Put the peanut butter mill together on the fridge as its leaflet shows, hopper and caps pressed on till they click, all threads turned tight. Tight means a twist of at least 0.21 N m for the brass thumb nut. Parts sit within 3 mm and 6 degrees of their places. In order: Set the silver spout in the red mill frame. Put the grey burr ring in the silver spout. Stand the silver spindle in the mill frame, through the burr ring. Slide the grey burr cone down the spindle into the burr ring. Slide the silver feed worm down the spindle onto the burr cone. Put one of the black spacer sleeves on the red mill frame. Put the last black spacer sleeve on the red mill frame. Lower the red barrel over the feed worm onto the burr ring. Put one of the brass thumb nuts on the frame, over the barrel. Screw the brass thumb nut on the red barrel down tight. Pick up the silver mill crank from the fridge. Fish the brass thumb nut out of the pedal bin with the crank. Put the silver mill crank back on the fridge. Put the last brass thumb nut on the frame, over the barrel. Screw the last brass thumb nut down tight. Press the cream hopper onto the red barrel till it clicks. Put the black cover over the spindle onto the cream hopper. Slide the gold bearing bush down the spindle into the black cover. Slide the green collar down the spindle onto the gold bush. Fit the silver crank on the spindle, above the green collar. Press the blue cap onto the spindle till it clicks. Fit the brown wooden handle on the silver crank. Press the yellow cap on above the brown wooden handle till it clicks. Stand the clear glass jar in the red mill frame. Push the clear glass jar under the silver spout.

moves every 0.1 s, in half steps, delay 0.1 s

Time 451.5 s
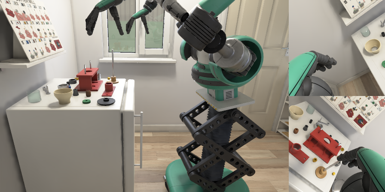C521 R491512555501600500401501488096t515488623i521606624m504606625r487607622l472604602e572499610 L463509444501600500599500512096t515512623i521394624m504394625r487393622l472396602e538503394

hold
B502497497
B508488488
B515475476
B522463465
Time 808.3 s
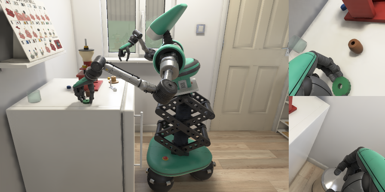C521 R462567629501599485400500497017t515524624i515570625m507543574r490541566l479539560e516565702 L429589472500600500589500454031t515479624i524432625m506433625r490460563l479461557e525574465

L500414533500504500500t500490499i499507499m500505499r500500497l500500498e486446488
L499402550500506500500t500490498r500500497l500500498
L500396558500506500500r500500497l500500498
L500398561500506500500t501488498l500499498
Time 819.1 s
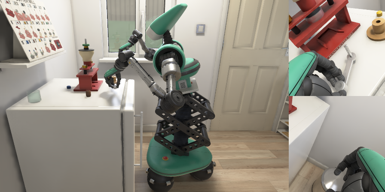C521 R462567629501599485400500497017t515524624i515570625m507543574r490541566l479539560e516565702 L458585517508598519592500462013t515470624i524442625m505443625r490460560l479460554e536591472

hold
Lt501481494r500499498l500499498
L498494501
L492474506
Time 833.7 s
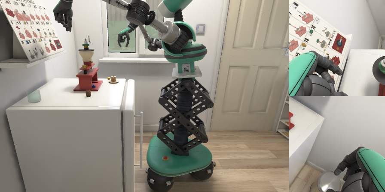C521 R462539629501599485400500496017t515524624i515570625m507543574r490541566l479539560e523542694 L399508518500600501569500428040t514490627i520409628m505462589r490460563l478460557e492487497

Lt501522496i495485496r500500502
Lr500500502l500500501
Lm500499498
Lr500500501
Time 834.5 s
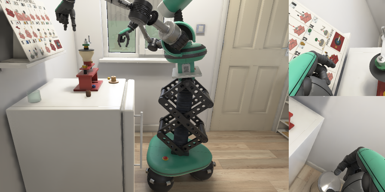C521 R461539629501599485400500496017t515524624i515570625m507543574r490541566l479539560e523542694 L406508514497600498568500427057t515502624i515404625m506456574r490460566l479461559e500487487

L606516457483512521500t500488500i500513500
L611526460482514522500t500487500i500513500
L608540465480512523500t500485500i500513500
L604552471482512522500t500487500i500513500
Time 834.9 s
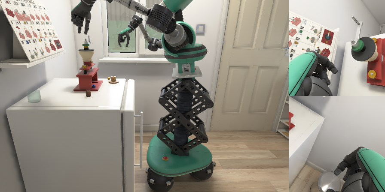C521 R462539629501599485400500496017t515524624i515570625m507543574r490541566l479539560e523542694 L426513506481597486562501422034t515486624i515419625m506456574r490460566l479461559e520500466

L597568477482512522500t500490500i500512500
L587582484482514522500t500501500i500502500
L575594494482514522500t500493499i501508499m500500498r500499498l500500499e568638489
L561604503482512522500t500499500i500502500m501500500r500499500l500500501e577630503
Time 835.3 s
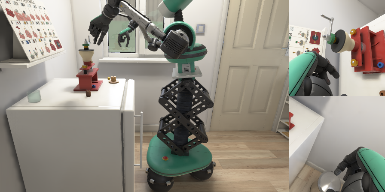C521 R462539629501599485400500496017t515524624i515570625m507543574r490541566l479539560e523542694 L445530502460589476554502416019t515478624i516430625m506456573r490460565l479461559e535527460

L549612510483512524500t500496500m500500501e581618518
L535614518484512525500t500495499i500505499m500500501r499500500l501500500e585606527
L523614525484512525500t500499500i499500500r500501500l501500500
L510614533486512524500t500495499i500505499m500500499l500500499
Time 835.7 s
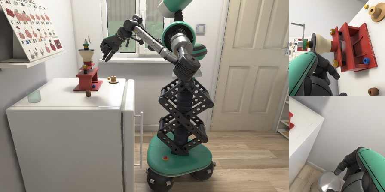C521 R462539629501599485400500496017t515524624i515570625m507543574r490541566l479539560e523542694 L450550505445579471548501412014t515474624i516433624m506457574r490460566l479461559e552549464

L497612541487512526500t500502501i500497501m500499500l499500500
L483608546488512527500i500498501m500500501
L470600552487512528500m500500501
L455590556488514530500l501500500
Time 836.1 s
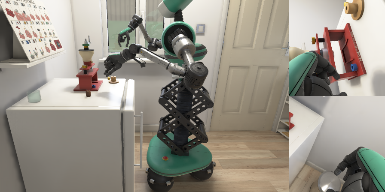C521 R462539629501599486400500496017t515524624i515570625m507543574r490541566l479539560e523542694 L447571514430565470540501409017t515475625i515430626m506456575r490460566l478461559e561557470

L448574557490512526500
L444552552492510522500
L455530540495508517500
L475512520497506510500
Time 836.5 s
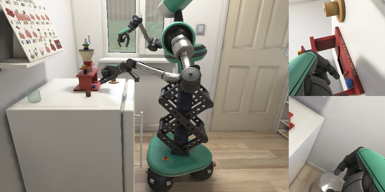C521 R462539629501599486400500496017t515524624i515570625m507543574r490541566l479539560e523542694 L436582525418550472533501406017t515475625i515430626m506456575r490460566l479461559e554563473

hold
L499500498
hold
L497500500
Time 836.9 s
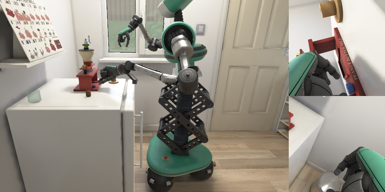C521 R462539629501599485400500496017t515524624i515570625m507543574r490541566l479539560e523542694 L436582525418550472532501405017t515476625i515430626m506457575r490460566l479461559e554564473

L489504496
L478512492
L473516491
L473516491
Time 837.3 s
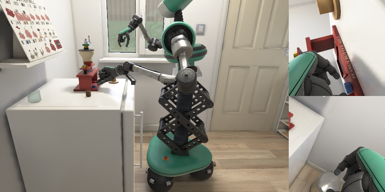C521 R462539629501599486400500496017t515524624i515570625m507543574r490541566l479539560e523542694 L432585524418550472533501405017t515476625i515430626m506457575r490460566l479461559e551563472

L477512493
L481510495
L485508497
L486508496
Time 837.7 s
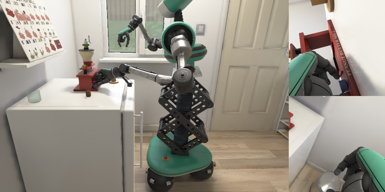C521 R462539629501599486400500496017t515524624i515570625m507543574r490541566l479539560e523542694 L428587523418550472533501405017t515476625i515430626m506457575r490460566l479461559e547563472

L490504497
hold
hold
L499504498l500500501
hold
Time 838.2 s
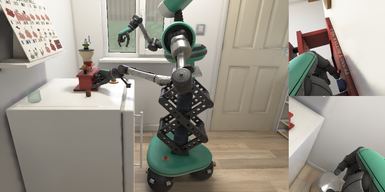C521 R462539629501599485400500496017t515524624i515570625m507543574r490541566l479539560e523542694 L427587522417549472532501405017t515476625i515430626m506456575r490460566l479461559e546563472

L500504500
hold
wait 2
Lt500494500i500506500
hold
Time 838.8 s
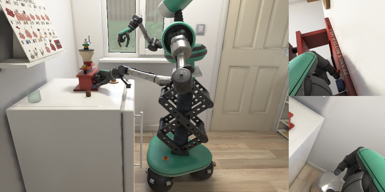C521 R462539629501599485400500496017t515524624i515570625m507543574r490541566l479539560e523542694 L427588522417549472532501405017t515476625i515431626m506457575r490460566l479461560e546563472

Lt500494500i500507500
Lt500494500i501507500
Lt500498499i500503499
Lt500494498i501506498m500500499r500499500l500500499
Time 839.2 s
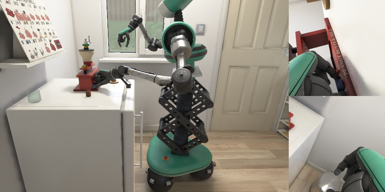C521 R462539629501599485400500496017t515524624i515570625m507543574r490541566l479539560e523542694 L427588522418550472533501405010t515472625i515437626m506457575r490460566l479461560e547564473

Lt500489497i501510497m500500497r500499498l500500497
Lt500489497i501508497r500500497l501500497
Li501507498m500500497r500500497
Lt500489497i501508498m500500497r500500497l501499497
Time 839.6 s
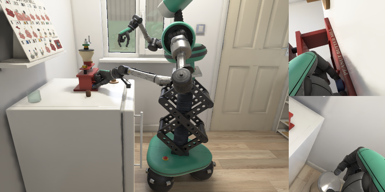C521 R462539629501599485400500496017t515524624i515570625m507543574r490541566l479539560e523542694 L427588522418550472533501405009t516471625i515438625m506456572r490460564l479461557e546564473

Lt500490497i501507498m500500497r500500497
Li501509497m500500497r500500497
Lt500489497i502510497m500500497r500500497l500500498
Lt500493498i501506498
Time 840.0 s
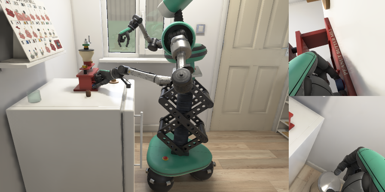C521 R462539629501599485400500496017t515524624i515570625m507543574r490541566l479539560e523542694 L427588522418550472533501405008t516470624i515438625m507456569r490460560l479460555e546564473

Lt500498500i500502500m500500501r500500501l501500500
Lt500501500i500499500l500500501
Lt500501500i500499500
Lt500502500i500498500
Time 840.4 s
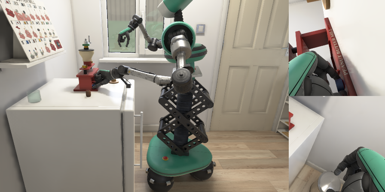C521 R462539629501599485400500496017t515524624i515570625m507543574r490541566l479539560e523542694 L427588523418550472533501405010t516472624i515436626m507456569r491460561l479460554e546564473

Lt500502500i500498500
Lt500504500i500497500
hold
Lt500501500i500497500m500500501r500500501l501500501
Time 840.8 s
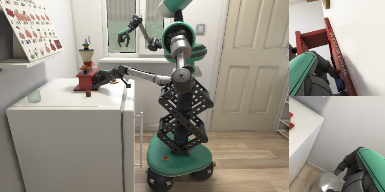C521 R462539629501599485400500496017t515524624i515570625m507543574r490541566l479539560e523542694 L427588522418550472532501405015t516475624i516434626m507456569r491460561l479460555e546563472

hold
Li499498500
Li499498500
hold
L504500502
L507500502
L507500502
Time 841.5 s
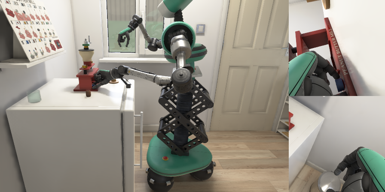C521 R462539629501599485400500496017t515524624i515570625m507543574r490541566l479539560e523542694 L427588523418550472532501405016t516475624i515431625m507456570r491460562l479460556e547564473

hold
hold
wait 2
Lt499497500i500503500m500500504r499500504l500501504
Lt499495500i501505500
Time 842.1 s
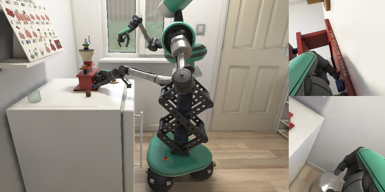C521 R462539629501599485400500496017t515524624i515570625m507543574r490541566l479539560e523542694 L428588523418550472533501405015t516474624i514431625m507456571r491460562l479461556e547564473

Li501505500
Lt500496500i501506500l500500501
Lt500499500i500502500
Lt501495498i501506498m500500499r500500499l500500499
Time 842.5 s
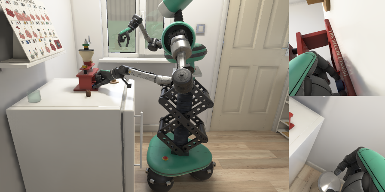C521 R462539629501599485400500496017t515524624i515570625m507543574r490541566l479539560e523542694 L428588523418550472532501405011t515471625i515435626m507456574r490460566l479461559e547564473

Lt501494498m500500497r500500497l501500497
Lt501495499i501504499
L500498500t500494499i500505499m500500497r500500497
Lm500500497r500500497l500499498
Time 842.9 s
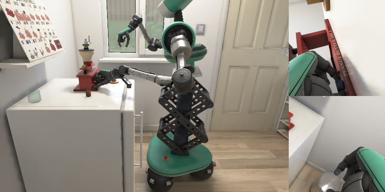C521 R462539629501599485400500496017t515524624i515570625m507543574r490541566l479539560e523542694 L428588523418550472532501405010t515471624i516436625m507456571r490460563l479461557e547564473

Lm500500497
hold
L507494502t501494499m500500498r500499499l500499499e507506505
L518486506
